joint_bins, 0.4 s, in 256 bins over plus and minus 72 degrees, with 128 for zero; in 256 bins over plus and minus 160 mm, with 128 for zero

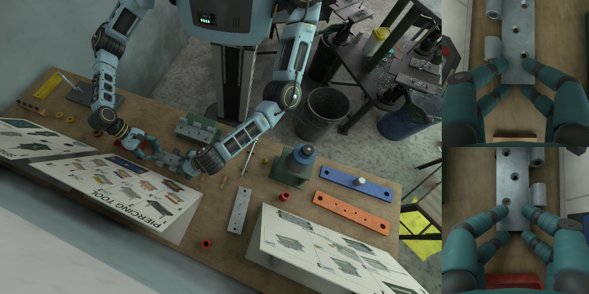R joints 35 44 -45 83 85 -68 25, 511 -182 828, 8 57 -82, 99 -13 0, 14, tips 19 -15 131, 19 15 131, -19 15 131, -19 -15 131. L joints 48 6 -51 57 -110 73 -157, 530 -43 827, -8 -56 -82, -99 13 0, 14, tips 19 15 131, 19 -15 131, -19 -15 131, -19 15 131. Torso joints 720. Base. Camera 732 183 1558, -39 -14 -91, -26 96 -4

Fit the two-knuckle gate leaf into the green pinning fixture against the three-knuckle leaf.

128 128 128 128 128 128 129 32 128 128 128 128 128 128 128 128 128 128 128 128 128 127 128 127 128 128 128 32 128 128 128 128 128 128 128 128 128 128 128 128 128 128 128 128
